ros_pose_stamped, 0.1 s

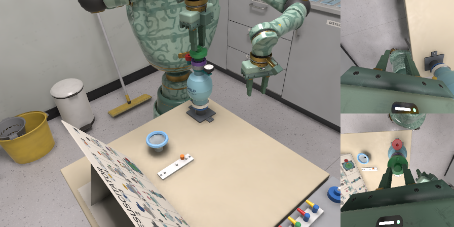R 407 -31 296, 0 0 -100, -51 86 0, 29. L 483 158 103, 0 -1 -100, -13 -99 1, 41. Base. Camera 1212 -322 712, -76 16 -63, 28 95 -10
right_pose: {position: {x: 0.4075, y: -0.0305, z: 0.2964}, orientation: {x: 0.263, y: -0.965, z: -0.002, w: 0.000}}
right_gripper: {position: 0.0293}
left_pose: {position: {x: 0.4828, y: 0.1584, z: 0.1033}, orientation: {x: 0.998, y: -0.065, z: -0.001, w: 0.005}}
left_gripper: {position: 0.0414}
base: {forward: 0.0000, left: 0.0000, turn_left: 0.000}

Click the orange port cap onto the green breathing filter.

right_pose: {position: {x: 0.4235, y: -0.0406, z: 0.3170}, orientation: {x: 0.280, y: -0.960, z: 0.002, w: 0.000}}
left_pose: {position: {x: 0.4828, y: 0.1585, z: 0.1033}, orientation: {x: 0.998, y: -0.065, z: -0.002, w: 0.006}}
base: {forward: 0.0001, left: 0.0000, turn_left: 0.000}
